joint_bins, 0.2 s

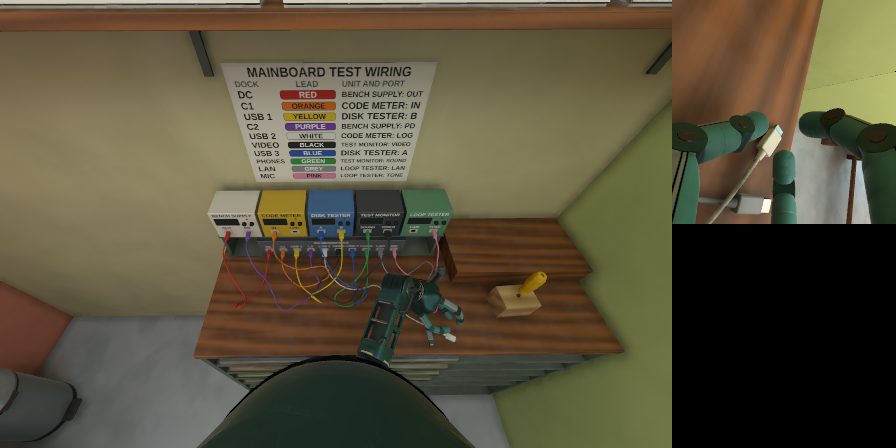R joints 25 10 86 -31 -63 140, 381 -327 56, -37 -73 -57, -89 12 43, 28, tips 0 -23 153, 19 11 152, -20 11 153. Torso joints 774. Base. Head 0 50. Camera 107 -1 814, 64 0 -77, 0 -100 0

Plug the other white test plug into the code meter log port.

131 128 128 131 130 133 49 128 128 128 128 128 128 128 128 128 128 128 128 128 128 128
